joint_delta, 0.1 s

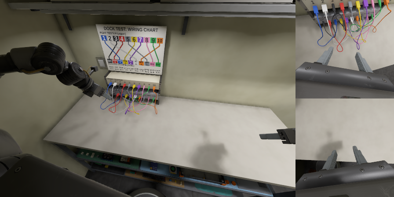R joints 129 71 -123 128 -65 -3 -55, 472 -399 245, 41 14 -90, 34 -94 1, 50. L joints 126 69 -119 128 -64 -6 -51, 488 390 253, 45 -14 -88, -29 -96 0, 70. Torso joints 810. Base. Camera 128 25 651, 70 21 -68, 29 -96 0

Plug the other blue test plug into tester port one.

R499499500499500500499500 L514521504504475532462500 B500500500
